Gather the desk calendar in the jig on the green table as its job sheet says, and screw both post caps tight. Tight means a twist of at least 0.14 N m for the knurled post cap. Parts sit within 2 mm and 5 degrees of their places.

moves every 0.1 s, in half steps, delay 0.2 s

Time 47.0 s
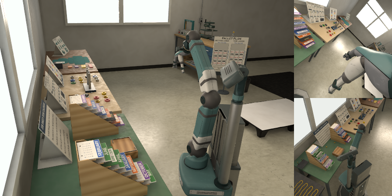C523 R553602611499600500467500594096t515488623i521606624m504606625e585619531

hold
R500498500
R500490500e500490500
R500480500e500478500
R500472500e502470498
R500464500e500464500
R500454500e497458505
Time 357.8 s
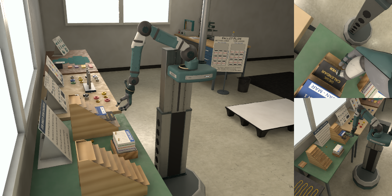C523 R451688652420557485555582516015t515532624i521562625m504562625e499549654

R448502478502496490500
R470502489501498492500
R487502495
hold
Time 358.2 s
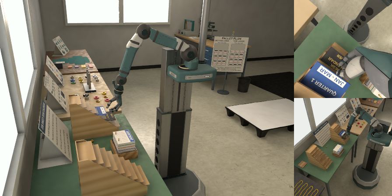C523 R437689645426564482562576519015t515532624i521562625m504562625e497554650

R500500500
hold
hold
hold
R488504497
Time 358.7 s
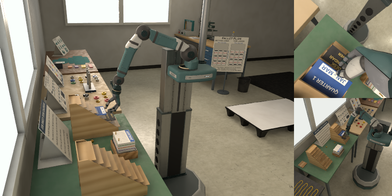C523 R435689645427566482563575520015t515532624i521562625m504562625e497555650

R478506495
R475506493
R477504492
R479500493
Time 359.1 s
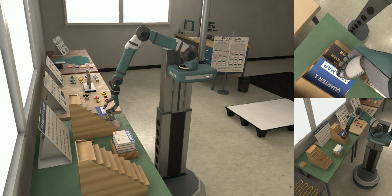C523 R432690644427566482563575520015t515532624i521562625m504562625e496556650

R482498492
R489500495
hold
hold
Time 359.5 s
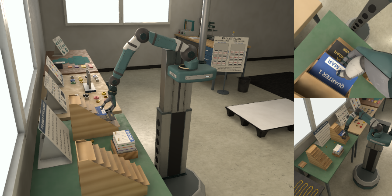C523 R427690642427566482563575520015t515532624i521562625m504562625e495559649

hold
Rt500505500i500496500m500495500
hold
Rt500505500i500496500m500495500
Rt500505500i500495500m500495500
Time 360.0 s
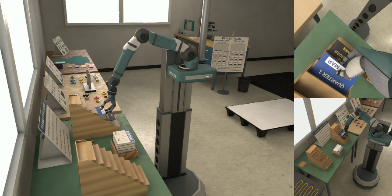C523 R427690643427566482563575520013t515533624i521561625m504561625e495559649

Rt500501500i500497500m500495500
Rt500501499i500499499m500499499
Rt501509497i500495498m500498498
R500500500500498500500t502518493i499490496m500496497
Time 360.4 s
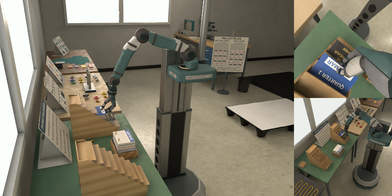C523 R427690643427566482563575519005t515536625i521557626m504555626e495559649

Rt502521492i499488495m500494497
R500500500500500500500i499488495m500493497
R504502502499500506500
R512502503498500514500
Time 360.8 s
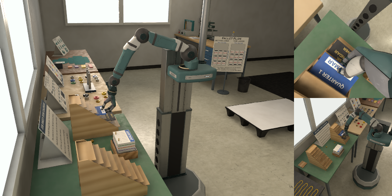C523 R427690642427565481562576520001t515539624i521556625m504555625e495559649

R517500505497500523500
R519500506497500527500
R521500507496500529500
R523502508496500529500
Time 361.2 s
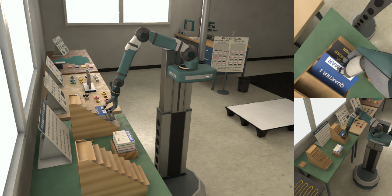C523 R429690643420557480554582519000t515540624i521555625m504554625e496558649

R525502508496502531500
R527502509496502531500
R534502512496502529500
R543502516497502527500
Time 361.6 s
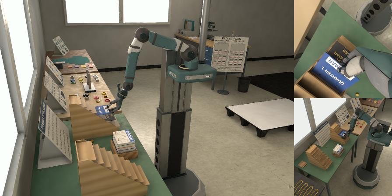C523 R434689645408535480532594516000t516541623i521554624m504554625e495558650

R554502521497502523500
R566502524498504519500
R578504527497504516500
R591510532499506517500
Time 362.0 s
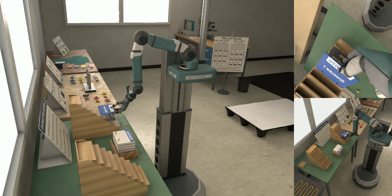C523 R444689649403517481515598513000t516541624i521554624m504553624e493563651

R594516534499506517500
R594524534500508511500
R583528531500508504500
R566524524499506502500
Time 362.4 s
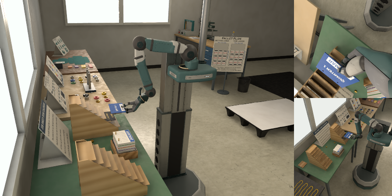C523 R464691655401506485504599512000t516541624i521554624m504553624e491573654

R541516515499504502500
R517508507
R504502502
hold
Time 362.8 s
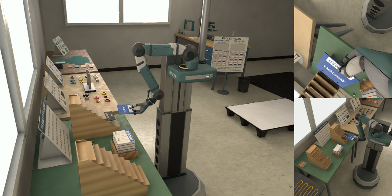C523 R476696660401504488503599512000t516541624i521554624m504553624e489584657

hold
hold
Rt501518492
R499500502
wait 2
R500500500500500500500
hold
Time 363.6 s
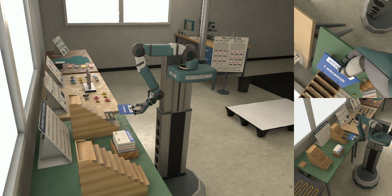C523 R476696660401504489503599512000t515541623i521554624m504553624e489585658

hold
B506500500
B517500500
B529500500
B539500500
B548500500
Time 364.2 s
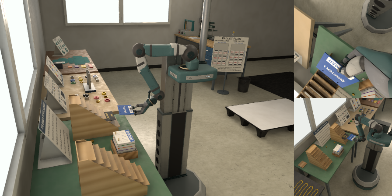C523 R477696656401504489503599511000t515541623i521554624m504553624e490585655

B555500500
B561500500
B564500500
Rt500517493 B565500500
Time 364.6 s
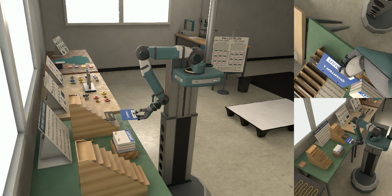C523 R484696635401504489503599512000t515541623i521554624m504553624e497585636

B563500500
B559500500
B554500500
B546500500
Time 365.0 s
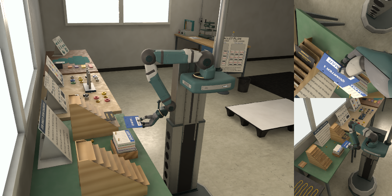C523 R494696608401504489503599512000t515541623i521554624m504553624e506585609

B536500500
B525500500
B514500500
hold
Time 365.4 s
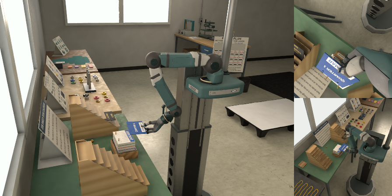C523 R500696591401504489503599512000t515541623i521554624m504553624e513585590

hold
hold
hold
hold
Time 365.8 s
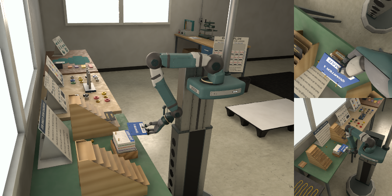C523 R500696589401504489503599512000t515541623i521554624m504553624e514585587

R482490490502496490500
R464480482502494479500
R452472475503492473500
R445468470504492471500
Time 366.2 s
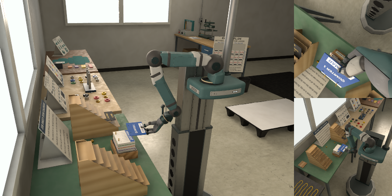C523 R498695588401509487508599513000t515541624i521554624m504553624e514582586

R442472469504492471500
R443480471503492473500
R447490477502494481500
R459498485501496487500
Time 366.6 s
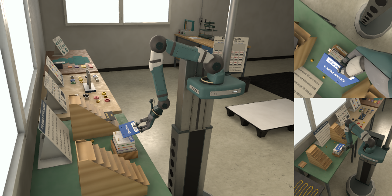C523 R486690581406530482527595516000t515541624i521554624m504553624e519561582

R477502492
hold
hold
hold
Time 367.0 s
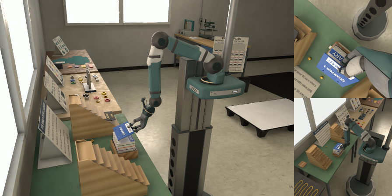C523 R479689579409537480534592518000t515541624i521554624m504553624e521555581

hold
R501500498
hold
R501500498
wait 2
R500508500
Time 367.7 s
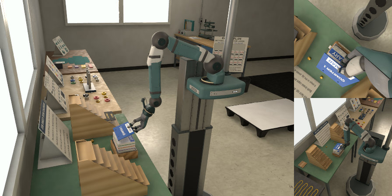C523 R479689578409537480534592517000t515541624i521554624m504553624e521555581

R499514502
R499516502
R499516502
R500516500
